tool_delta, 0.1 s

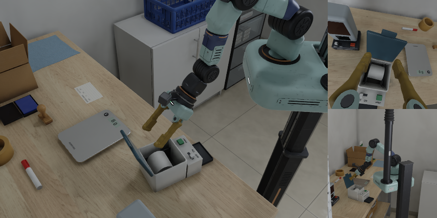R -23 593 534, -60 73 -33, -48 0 87, 56. Camera 796, 0 68 73, 100 -1 0

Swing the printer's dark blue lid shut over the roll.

R550500503500506500500
